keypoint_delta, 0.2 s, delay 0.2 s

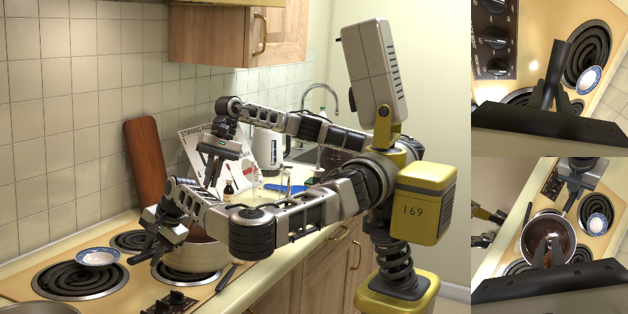R -51 434 1408, -20 91 -35, -94 -28 -19, 9. L -187 581 1246, -37 91 20, -77 -42 48, 23. Base. Camera 673, 1 25 97, 100 -4 0

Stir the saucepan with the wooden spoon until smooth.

R551493519515501503531510506 L500500501504503496495498501 B500500500
